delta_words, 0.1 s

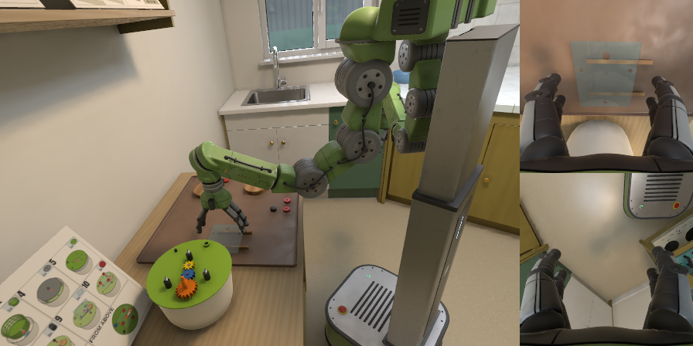R 536 612 1251, 0 100 0, -71 0 -70, 126, tips 18 -74 147, 18 74 147, -18 74 147, -18 -74 147. L -191 579 699, 0 100 -1, 99 0 -14, 126, tips 18 74 147, 18 -74 147, -18 -74 146, -18 74 146. Base. Camera 647, -6 49 87, 99 12 0

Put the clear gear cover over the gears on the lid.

R right 0i500500500m500500500r500500500 L left 1 down 19 tipaway 0t500500500i500500499m500500500r500500500 B500500500
